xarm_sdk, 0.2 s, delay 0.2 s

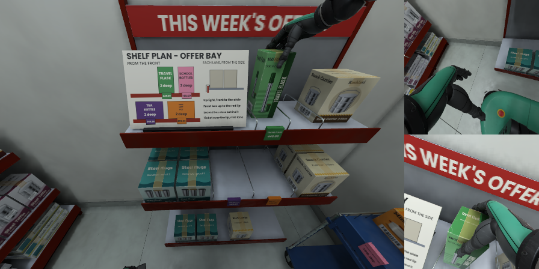R 631 -244 1357, 21 38 -90, 97 0 23, 96, tips 15 -15 122, 21 108 123, 3 103 127, -13 103 123, -28 102 104. L 164 257 626, -4 -31 -95, -66 -71 26, 96, tips 15 12 123, 21 -106 124, 4 -106 125, -12 -107 122, -28 -104 102. Base. Head 0 36. Camera 100 0 1428, 79 0 -61, 0 -100 0
right.set_servo_cartesian([631.3, -244.4, 1357.1, 165.9, -21.8, 95.2])
right.set_gripper_position(850)
right.move_thumb(14.9, -15.2, 121.9)
right.move_index(21.1, 107.6, 123.5)
right.move_middle(3.3, 102.9, 126.6)
right.move_ring(-13.0, 102.8, 122.7)
right.move_little(-28.0, 101.7, 103.7)
left.set_servo_cartesian([164.5, 256.7, 625.8, 165.0, -10.1, -39.9])
left.set_gripper_position(850)
left.move_thumb(15.1, 12.0, 123.1)
left.move_index(21.1, -105.7, 124.2)
left.move_middle(4.0, -106.2, 125.3)
left.move_ring(-12.5, -106.9, 121.5)
left.move_little(-28.1, -104.4, 102.2)
base.move(0.0, 0.0, 0.0)
head.move(0.1, 35.9)

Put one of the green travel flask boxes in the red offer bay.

right.set_servo_cartesian([629.3, -247.9, 1388.0, 165.9, -21.7, 95.2])
right.move_thumb(15.4, -11.2, 123.3)
right.move_index(21.1, 106.7, 123.7)
right.move_middle(3.8, 105.3, 126.0)
right.move_ring(-12.9, 105.3, 122.1)
right.move_little(-27.9, 103.4, 102.5)
left.set_servo_cartesian([164.7, 256.8, 625.7, 164.9, -10.1, -39.9])
base.move(0.0, -0.1, 0.0)
